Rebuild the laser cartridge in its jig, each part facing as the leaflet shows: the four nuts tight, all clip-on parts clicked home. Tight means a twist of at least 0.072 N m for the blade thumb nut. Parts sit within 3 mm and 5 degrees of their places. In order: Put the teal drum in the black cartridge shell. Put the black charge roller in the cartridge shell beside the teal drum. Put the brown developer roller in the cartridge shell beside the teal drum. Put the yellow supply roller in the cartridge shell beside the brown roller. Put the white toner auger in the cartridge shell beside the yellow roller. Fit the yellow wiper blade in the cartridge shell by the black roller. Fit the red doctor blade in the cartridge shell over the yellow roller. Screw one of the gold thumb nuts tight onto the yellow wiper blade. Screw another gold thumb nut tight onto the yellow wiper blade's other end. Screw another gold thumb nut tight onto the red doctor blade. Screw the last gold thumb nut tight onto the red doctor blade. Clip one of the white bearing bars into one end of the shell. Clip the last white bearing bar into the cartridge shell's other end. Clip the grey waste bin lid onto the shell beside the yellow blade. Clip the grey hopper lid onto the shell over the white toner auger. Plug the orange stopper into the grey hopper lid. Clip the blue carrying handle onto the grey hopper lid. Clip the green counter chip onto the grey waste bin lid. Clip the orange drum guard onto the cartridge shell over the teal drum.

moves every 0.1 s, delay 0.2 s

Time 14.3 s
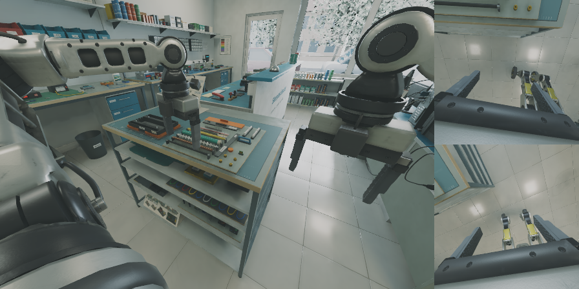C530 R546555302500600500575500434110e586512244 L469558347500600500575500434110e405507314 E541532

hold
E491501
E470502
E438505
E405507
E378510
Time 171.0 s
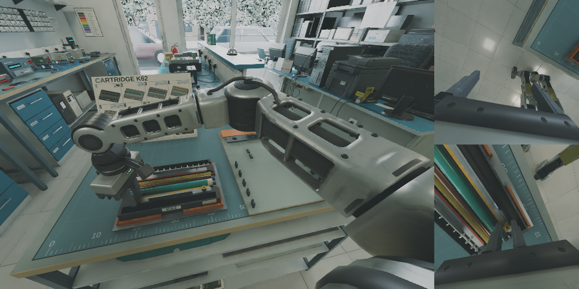C536 R438595311500600500489500401019e509529320 L375556253500600500591500542110e379505181 E475537

R500500500500500500490
hold
hold
hold
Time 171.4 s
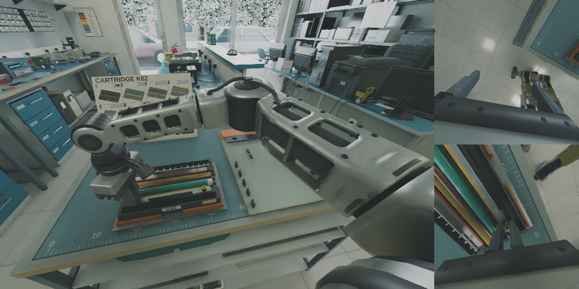C536 R438595311500600500490500401013e509530320 L375556253500600500591500542110e379505181 E475537

R500500501500504500500
R500500501500523500500
R500500501501544500500
R500500501501554500500e499495499
R500500501500555500500
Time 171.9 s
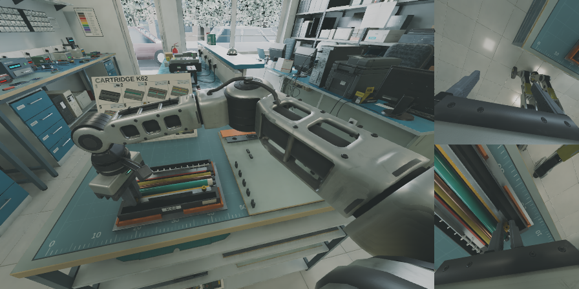C536 R438595311500600500467500406013e509530320 L375556253500600500591500542110e379505181 E475537

R500500501500555500500
R500500501501555500500e499495499
R500500501501555500500
R500500501500555500500e500493499
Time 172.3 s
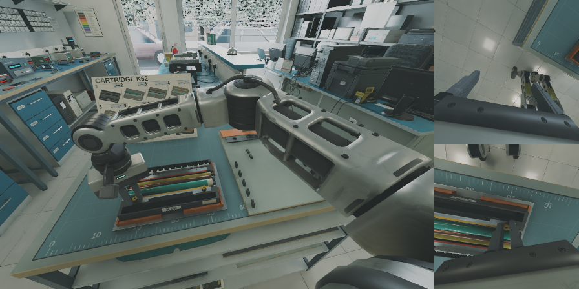C536 R438595311500600500408500460013e508528319 L375556253500600500591500542110e379505181 E475537

R500500501500555500500
R500500501501555500500
R500500501501555500500e500495499
R500500501500555500500
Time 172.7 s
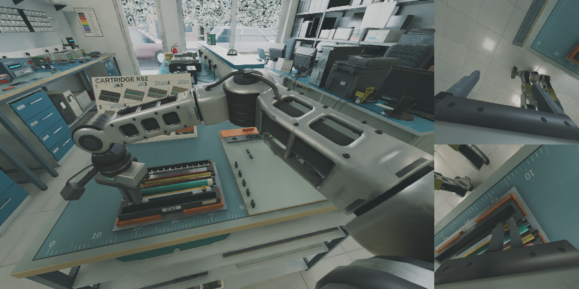C536 R438595311500600500409500540013e508526319 L375556253500600500591500542110e379505181 E475537

R500500501500555500500e500495499
R500500501500555500500
R500500501500555500500e499492498
R500500501500555500500
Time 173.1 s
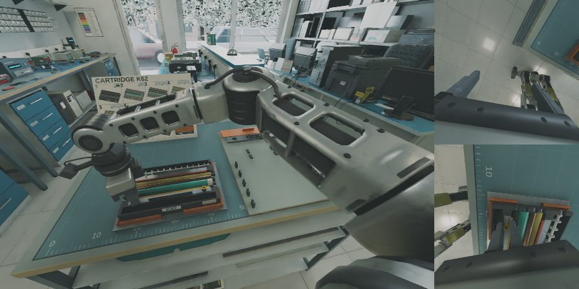C536 R438595311500600500468500595013e508525319 L374556253500600500591500542110e379505181 E475537

R500500501501555500500
R500500501501555500500e499494498
R500500501500555500500
R500500501500555500500e499491497
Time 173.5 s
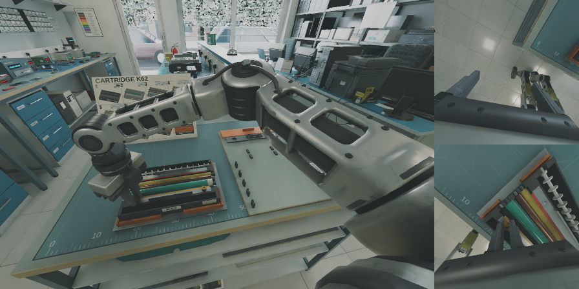C536 R438595311500600500548500588013e507522318 L375556253500600500591500542110e379505181 E475537

R500500501500555500500
R500500501500555500500
R500500501500555500500e498490496
R500500501501554500500
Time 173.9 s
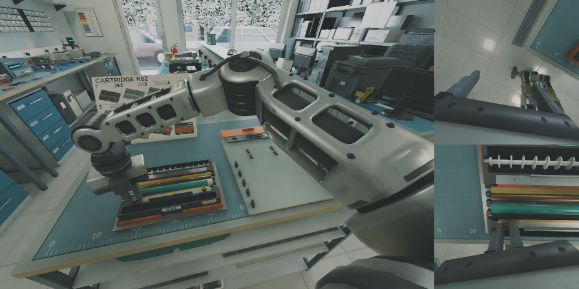C536 R438595311500600500597500524013e507519317 L375556253500600500591500542110e379505181 E475537

R500500501501554500500
R500500501500555500500e497490495
R500500501500555500500
R500500501501551500500
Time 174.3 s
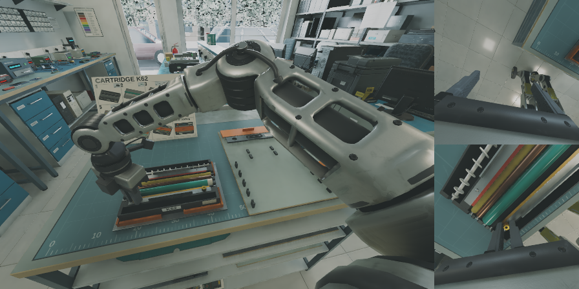C536 R438595311500600500584500445013e505515315 L375556253500600500591500542110e379505181 E475537

R500500501501532500500
R500500501500512500500
hold
hold
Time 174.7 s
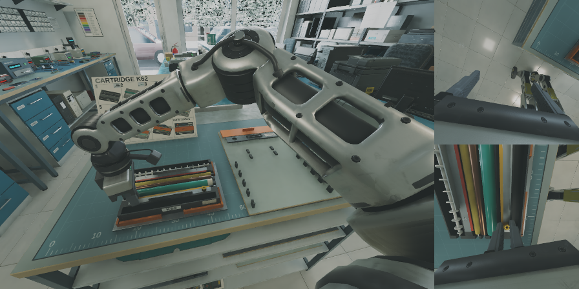C536 R438595311500600500539500408013e505513314 L375556253500600500591500542110e379505181 E475537

R500500501501499500510
R500500501501499500506
hold
hold
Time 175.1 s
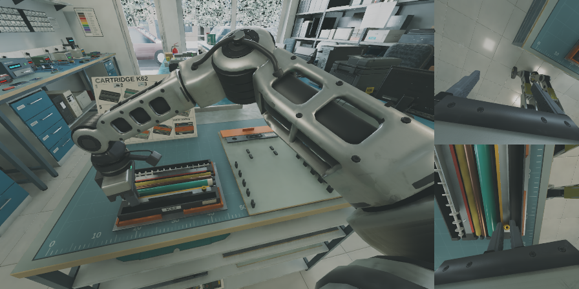C536 R438595311500600501538501408023e505513314 L375556253500600500591500542110e379505181 E475537

R500500499499488500500
R500500500499466500500e502504503
R500500501500450500500
R500500500500445500500
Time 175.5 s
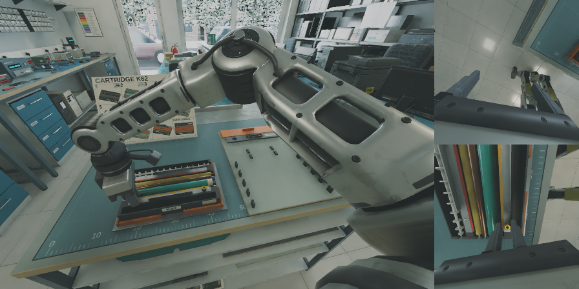C536 R438595311500600500551500414019e505514314 L375556253500600500591500542110e379505181 E475537

R500501499500445500500e503509504
R500501500500445500500
R500500500500445500500
R500499500500446500500e501507503
